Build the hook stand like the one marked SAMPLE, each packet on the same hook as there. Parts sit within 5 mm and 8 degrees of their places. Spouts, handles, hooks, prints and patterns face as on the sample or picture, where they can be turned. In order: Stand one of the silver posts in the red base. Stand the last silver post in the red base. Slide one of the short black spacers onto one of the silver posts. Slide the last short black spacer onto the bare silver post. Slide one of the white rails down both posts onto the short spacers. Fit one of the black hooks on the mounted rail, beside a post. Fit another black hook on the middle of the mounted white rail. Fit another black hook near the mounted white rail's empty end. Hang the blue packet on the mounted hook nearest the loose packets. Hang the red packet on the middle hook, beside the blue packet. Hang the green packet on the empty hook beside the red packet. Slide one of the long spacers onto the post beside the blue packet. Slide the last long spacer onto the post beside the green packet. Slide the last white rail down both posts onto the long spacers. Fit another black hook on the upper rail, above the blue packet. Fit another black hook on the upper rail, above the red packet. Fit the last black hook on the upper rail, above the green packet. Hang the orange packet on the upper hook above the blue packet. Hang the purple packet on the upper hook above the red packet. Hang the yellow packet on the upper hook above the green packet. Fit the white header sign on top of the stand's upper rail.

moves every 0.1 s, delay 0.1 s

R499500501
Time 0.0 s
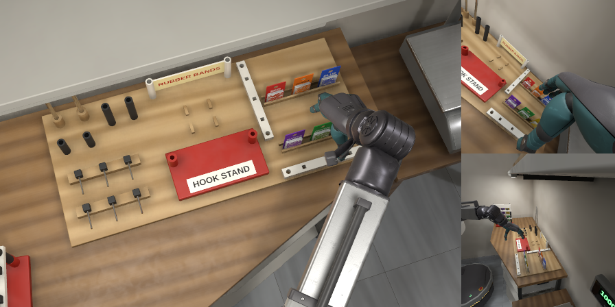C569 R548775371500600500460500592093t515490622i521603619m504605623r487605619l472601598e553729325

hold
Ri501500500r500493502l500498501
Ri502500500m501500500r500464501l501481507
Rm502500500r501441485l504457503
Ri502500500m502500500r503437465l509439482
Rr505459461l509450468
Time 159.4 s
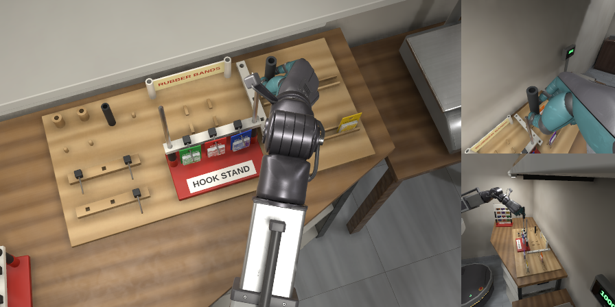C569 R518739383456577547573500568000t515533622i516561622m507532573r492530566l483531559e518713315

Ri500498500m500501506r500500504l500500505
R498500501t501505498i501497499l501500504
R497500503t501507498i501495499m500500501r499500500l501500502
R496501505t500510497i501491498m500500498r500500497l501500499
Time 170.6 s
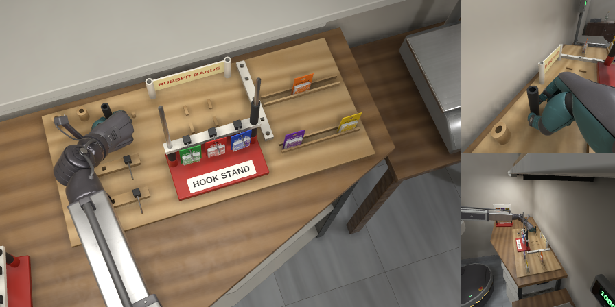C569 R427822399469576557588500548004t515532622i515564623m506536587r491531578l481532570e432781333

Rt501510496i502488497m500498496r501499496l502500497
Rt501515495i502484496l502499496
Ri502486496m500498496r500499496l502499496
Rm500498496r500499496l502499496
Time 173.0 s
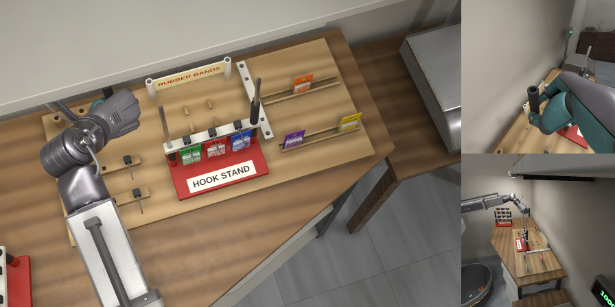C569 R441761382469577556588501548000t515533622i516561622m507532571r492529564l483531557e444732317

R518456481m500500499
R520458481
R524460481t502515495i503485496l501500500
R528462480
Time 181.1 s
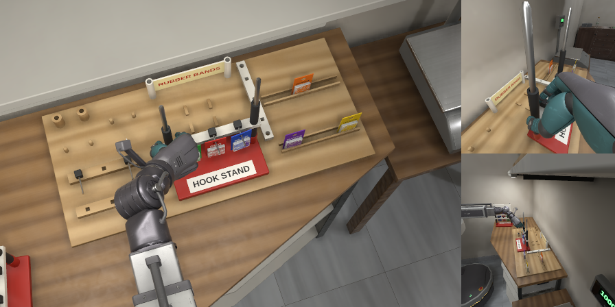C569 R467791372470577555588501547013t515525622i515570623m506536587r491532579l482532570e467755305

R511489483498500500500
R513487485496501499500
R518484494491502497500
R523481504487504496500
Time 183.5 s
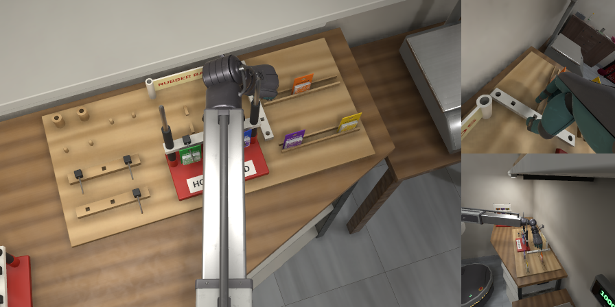C569 R513819419486598514594508534016t515523622i515572623m506536587r491532579l482532570e496767374

hold
hold
hold
R499506500
R499513499500501500500
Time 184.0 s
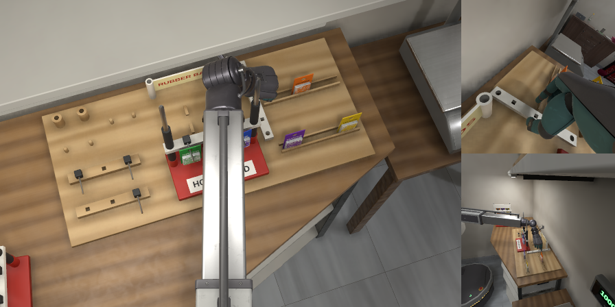C569 R513820419486598514594508534016t515523622i515572623m506536587r491532579l482532570e496768374

R499514499
R500512500
R500508500
hold
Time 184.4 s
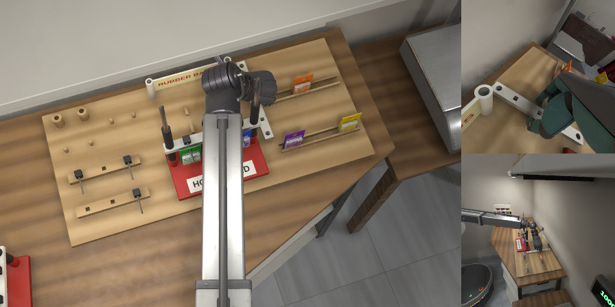C569 R513826419486598514594508533016t515523622i515572623m506536587r491532579l482532570e496773374

hold
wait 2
Rt500503500i500494500
Rt501506500i501491499
hold
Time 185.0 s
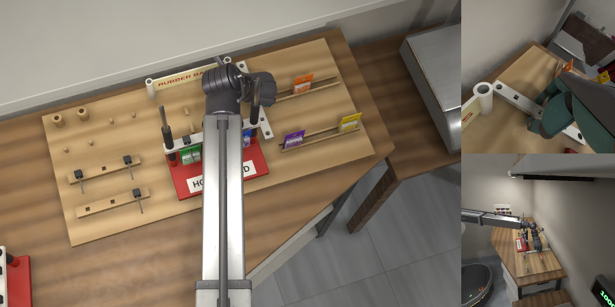C569 R513826419486598514594508533015t515523622i515571623m506536587r491532579l482532570e496773374

Rt500505500
Rt500505500i500503501
Rt500504499i499500500m500500499r500499499
Rt501507497i501495499m500498496r500499496l501499497
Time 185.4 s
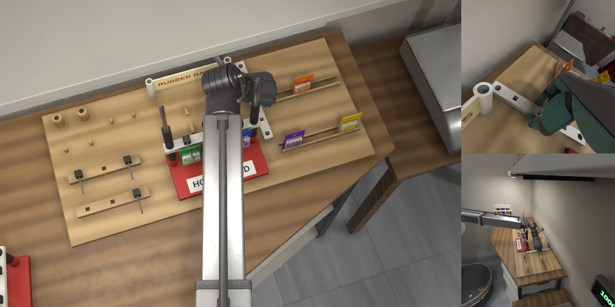C569 R513826419486598514594508533006t515529622i516564622m506536587r491532579l482532570e496773374

Rt501507497i501492499l501499496
Rt500509497i501490498m500498496r500499496l502499496
Rm500498496r500499496l502499496
Ri501492498m500498496r500499496l501500496
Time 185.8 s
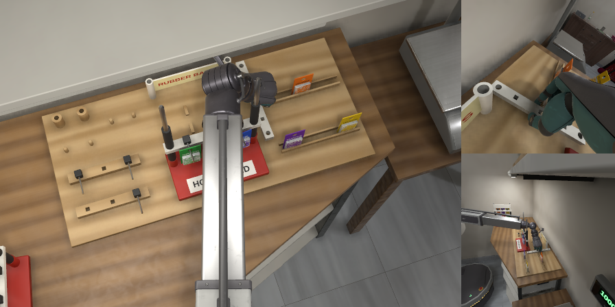C569 R513826419486598514594508533003t516531621i516564623m506534583r491531575l483531566e496773374

Rm500499496r500499496l501499496
Rt501509498m500499496r500499496l501499496
R500498500m501499496r500499496l500500496
R500491500t501508498m501499496r500499496
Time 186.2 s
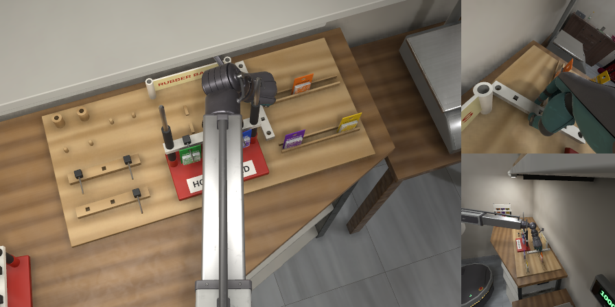C569 R513826419486598514594508533002t515531621i515564622m506533578r492530571l484530561e496773374

R500482501m500499496r500499496
R500475501499499500500m500499496r500500496l500501498
R501469501499498499500
R502460502498494497500m500500497r500500496
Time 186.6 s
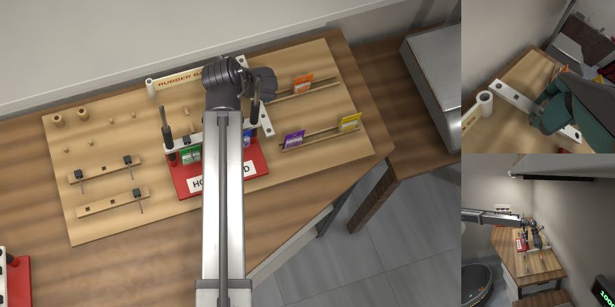C569 R513820419486598514594508534001t515532622i515564622m507532574r492528567l483531558e496767374

R502452502497490495500
R499451501497486495500
R495455500498483495500
R492459498498482496500
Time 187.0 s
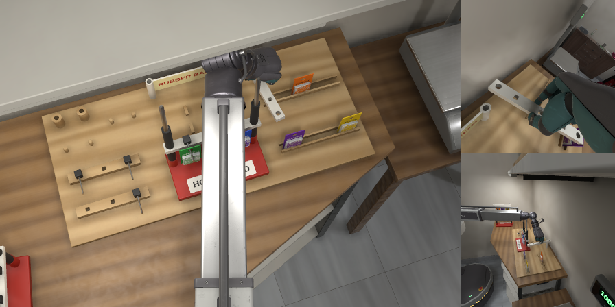C569 R513800420491599509588504547001t515532622i515564622m507532571r492528565l483531556e496751374

R490462496498482497500
R488465494498482498500
R487468492498482499500
R486469491498482500500
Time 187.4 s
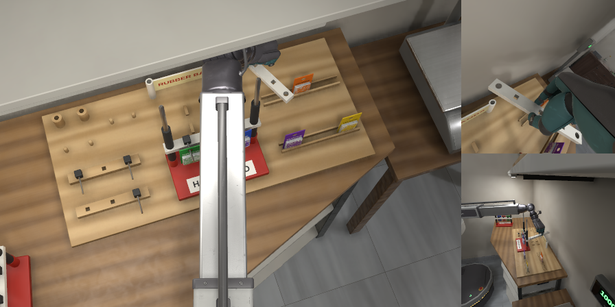C569 R509783418494600503573502569001t515532622i515564622m507532571r492528565l483531556e495736369

R485471491499482500500
R484472490499482500500
R483472488499482501500
R483473486499482502500
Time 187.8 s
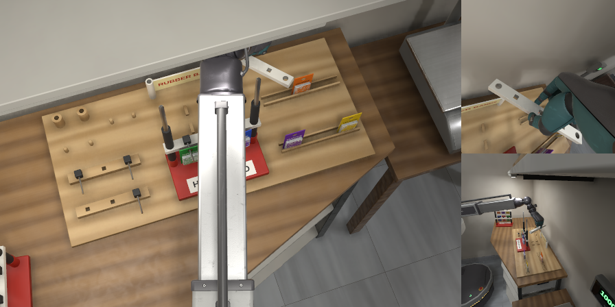C569 R503770413495600500551503586001t515532622i515564622m507532571r492528565l483531556e495724363

R483474485500482502500
R483476484500482503500
R483476483500482503500
R483477481501482504500
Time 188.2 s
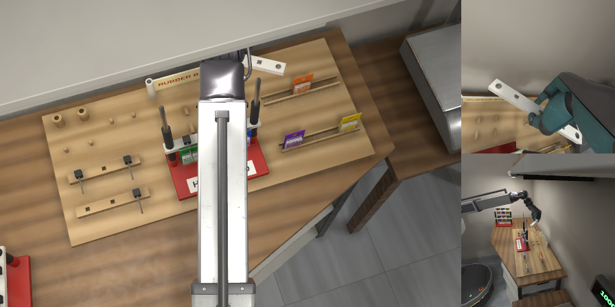C569 R495759406493600498525504597001t515532622i515564622m507532571r492528565l483531556e496715355

R483478480501482504500
R485480478502482504500
R486481477503483505500
R488484477503483505500
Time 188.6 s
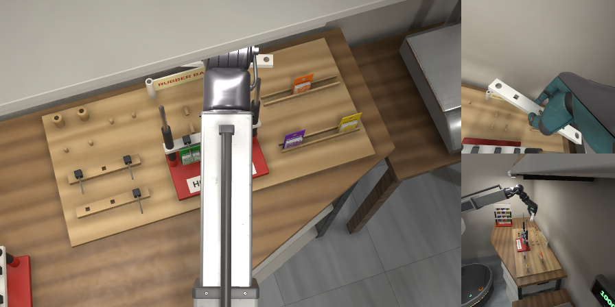C569 R488749397489599498498502600001t515532622i515564622m507532571r492528565l483531556e498707347

R492487478502483504500
R496493482502486503500
R499497487501489502500
R501501490500493502500
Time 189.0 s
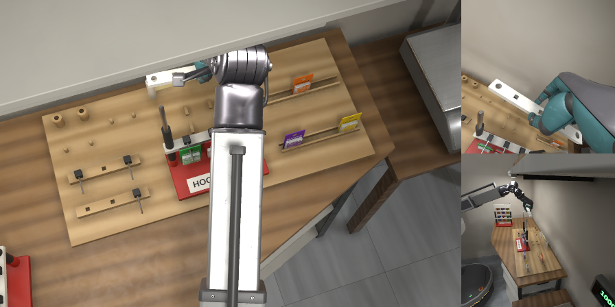C569 R484743388484599499474497597001t515532622i515564622m507532571r492528565l483531556e502704339

R502503492500497501500
R502503496500499500500
R501501499
Rt502508498m500501499
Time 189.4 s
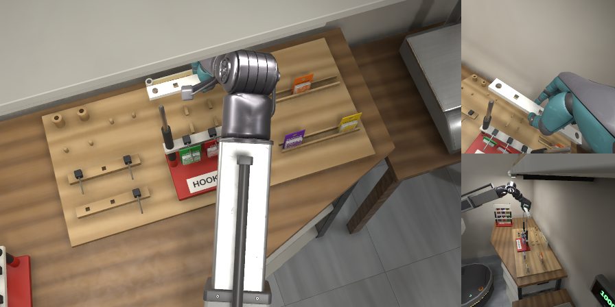C569 R485744384483599498468496594001t515532622i515564622m507532571r492528565l483531556e505705336

hold
hold
R500500499498500499500
R501500497497500498500
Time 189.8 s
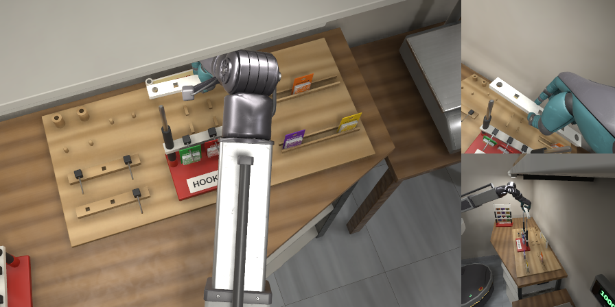C569 R485744384483599498468496594002t516531622i515564622m507533570r492528565l483531556e505705336

R501500497496501497500
R502500497496501496500
R501500496496500496500
R501500496496500497500
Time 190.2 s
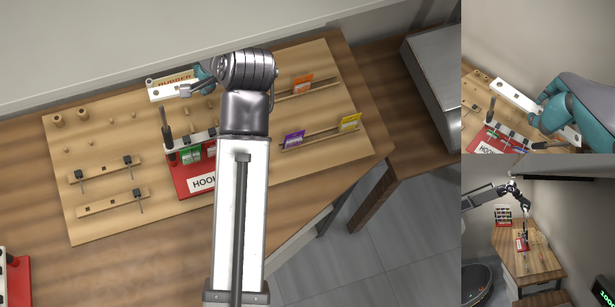C569 R486744382487599493468503595002t516531622i515564622m507533570r492528565l483531556e504704337

R501501497495501497500
R501502497496501497500
R500502498498500498500
R500502500499500499500
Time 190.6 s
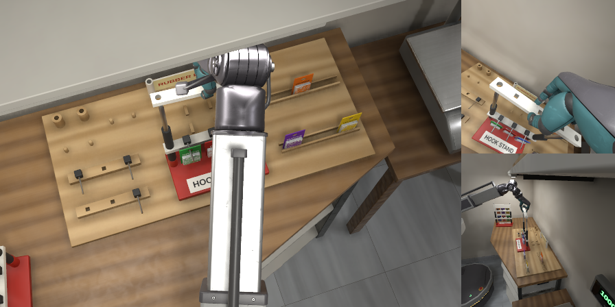C569 R486744380492599487469510595002t516531622i515564622m507533570r492528565l483531556e502702338

R500503501
R500504501
R500504501
R500503501
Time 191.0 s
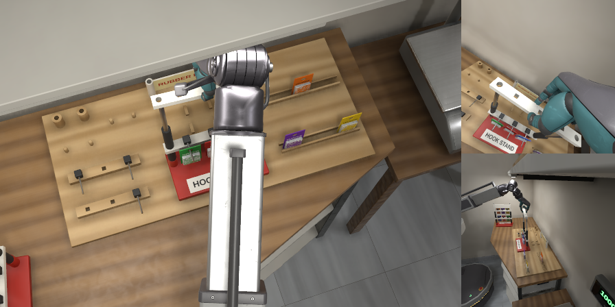C569 R486746380492599486470511595002t516531622i515564622m507533570r492528565l483531556e502703338

R500503500
R500503500
R500504501t500509497
R500505501
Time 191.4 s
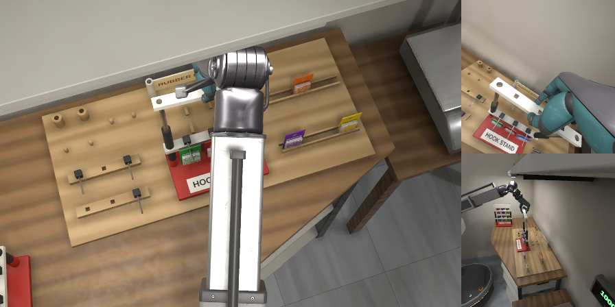C569 R487747380492599486470511595002t516531622i515564622m507533570r492528565l483531556e502704338

R499506501
R499505501
R500503501
hold
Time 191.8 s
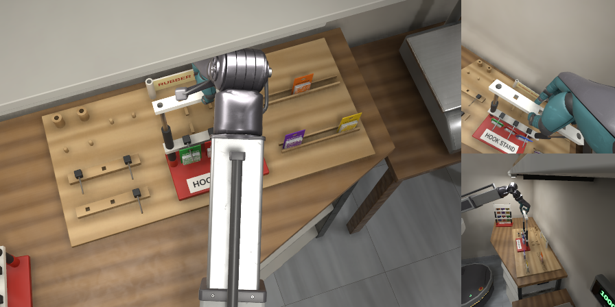C569 R486750380492599486470511595002t515532622i515564622m507533570r492528565l483531556e502706338

R500500500
hold
R500502500
R500510500
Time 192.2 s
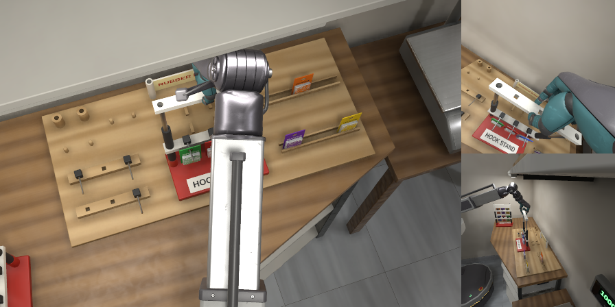C569 R486750380492599486470511595002t515532622i515564622m507533570r492528565l483531556e502707338

R499520500
R499528501500499500500
R500532501
R500533500
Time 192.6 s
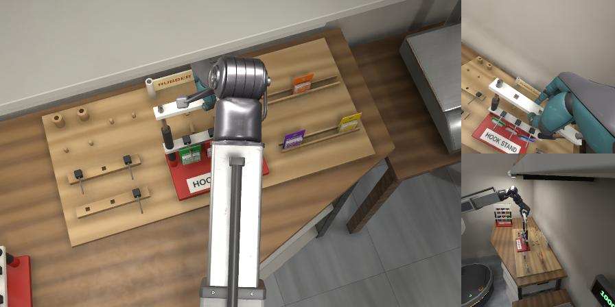C569 R486758380492599486469511594002t515532622i515564622m507533570r492528565l483531556e502713338

R499532499
R499525500
R500518500
R500510501
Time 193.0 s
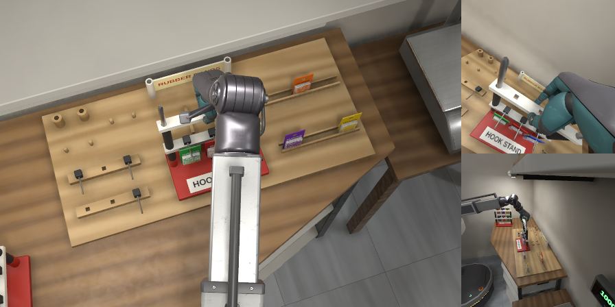C569 R486771380492599486469511594002t515532622i515564622m507533570r492528565l483531556e502725337

hold
hold
hold
R500500500499499500500t501506498i501494499
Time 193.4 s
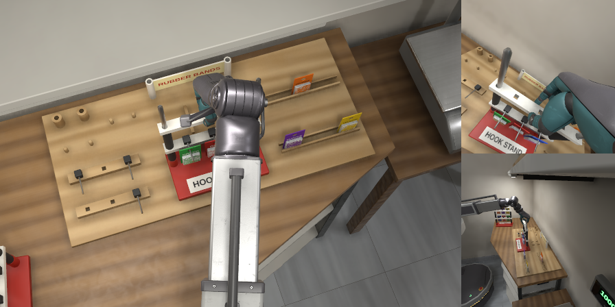C569 R486774380492599486469511594002t515532622i515564622m507533570r492528565l483531556e502727337

Rt500502500i500498500r500500499
R500500501500500500500t500499500i500501500r499500500
Rr499500500
Rt500499500i500501500r500500499
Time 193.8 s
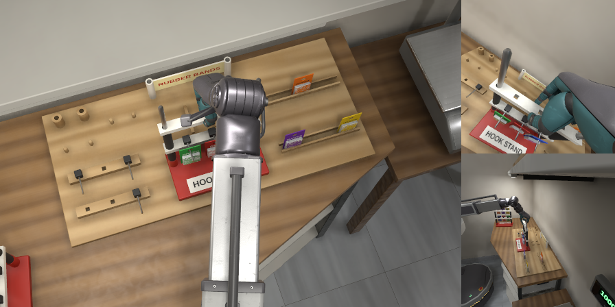C569 R486774380492599486468511594003t515531622i515565623m507533570r492528565l483531556e502727337

R500500500t500499500r501500500
Rt500498500i500502500
Ri500502500
Rt500498500i500502500m500500503r500500502l500500502
Rt500496500i500503500m500502505r499500503l500499505
Rm500502508r499502506l499500507
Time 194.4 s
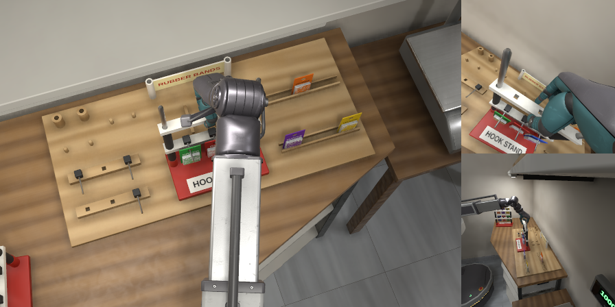C569 R486774380492599486468511594007t515528622i515568623m507533571r492528566l483531557e502727337

Rm499502511r499502506l499501510
Rr500501505
Rm499501504r500501503
Rm500501503r500501503
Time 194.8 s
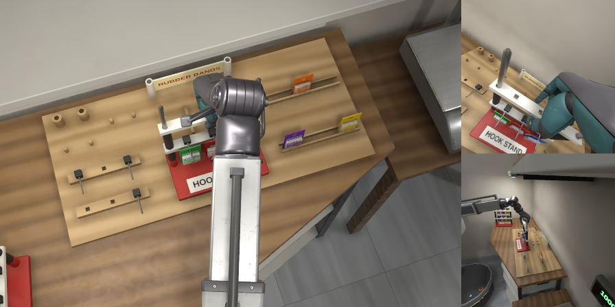C569 R486774380492599486468511594013t515525622i515570623m506535582r492530573l482531566e502727337

Rm500501503r500501503l500501502
Rl500501502
Rm500501502
Rm500500502l500500502
Rm500500501
hold
R500499501t500502500
R500491501
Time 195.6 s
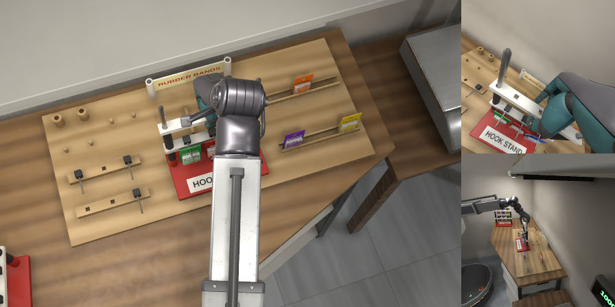C569 R486774380492599486468511594013t515525622i515570623m506536587r492531578l482532570e502727337

R500483500t500507498i500495499m500500498r500500498l501500499
R499483500499502500500t500501500i500498500m500501500r499500500l501500501
R499486500498506500500t500503499m499500500l501500500
R498489496497510500500t500505499i500496500m500499498r500499498l501500499
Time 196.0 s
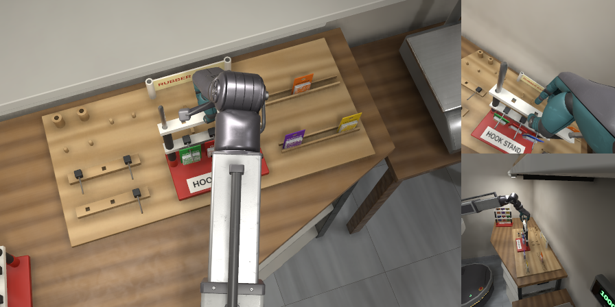C569 R486767379492599485470512595008t515529621i515568623m506536586r491531577l482532570e502722337

R497491492496514501500t500498500i500502500m500500501r500500501l500500501
R495493488497516501500t500497501i500501500r500500501
R492497485498517502500r500500501
R489501482499518502500
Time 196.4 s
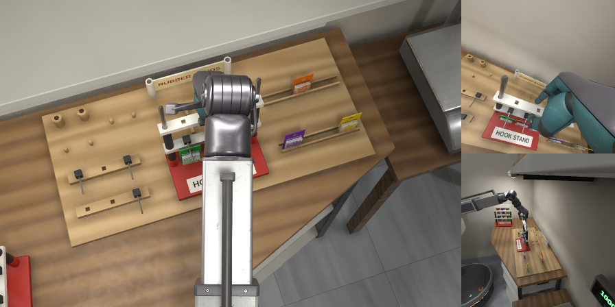C569 R484763375487598483491516598009t515528622i515568623m506536587r491531579l481532571e498718333

R489505481500518501500
R488509480502517501500
R486513481503517502500
R485516481503517502500
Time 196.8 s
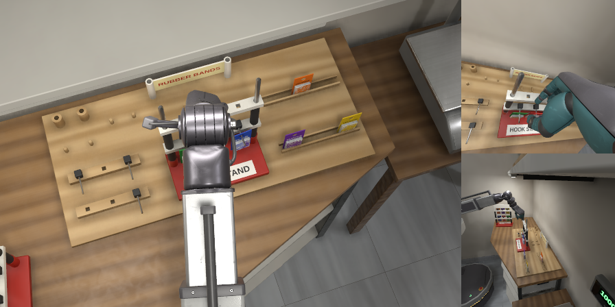C569 R479766366480597489518514597010t515527622i515568623m506537587r491531579l481532571e491721322

R485519483504517502500
R485521484504516502500
R484523484504516502500
R484525486505517503500
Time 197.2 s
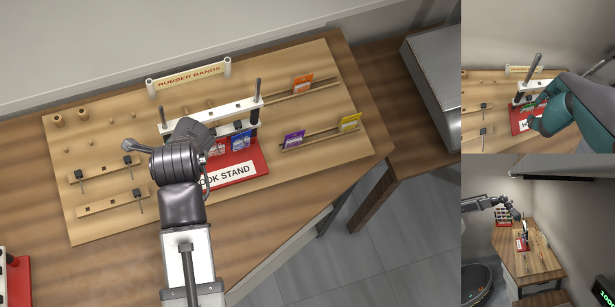C569 R472775359476597501541510591010t515527622i515568623m506537587r491531579l481532571e482729309

R484526487505517503500
R484527488505516503500
R483528489505516502500
R483528490506516502500
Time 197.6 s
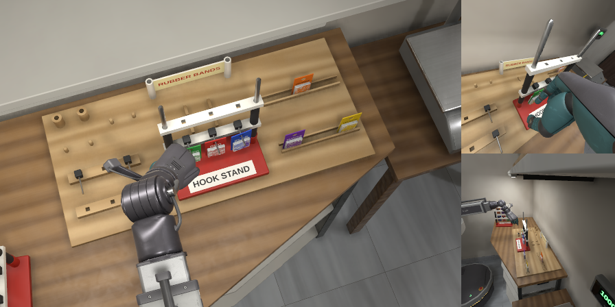C569 R465786353473595515562505578010t515527622i515568623m506537587r491531579l481532571e472741299

R483529491507517503500
R484530492507516504500
R484530493507516504500
R484529493508516503500
